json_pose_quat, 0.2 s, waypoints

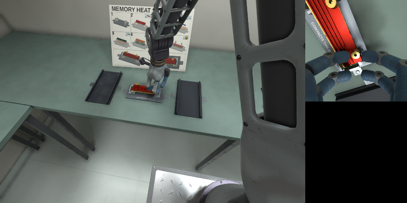R 715 259 40, -1 0 -100, 93 -37 -1, 17, tips 19 -16 131, 18 16 131, -18 16 131, -18 -16 131. Camera 272 203 546, 58 10 -81, 17 -98 0
{"arm": {"position": [0.715, 0.259, 0.040], "rotation": [0.003, -0.827, -0.563, 0.001], "gripper": 0.017, "thumb": [0.019, -0.016, 0.131], "index": [0.018, 0.016, 0.131], "middle": [-0.018, 0.016, 0.131], "ring": [-0.018, -0.016, 0.131]}}

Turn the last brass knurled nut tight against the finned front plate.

{"arm": {"position": [0.723, 0.259, 0.040], "rotation": [0.002, -0.656, -0.755, 0.002]}}
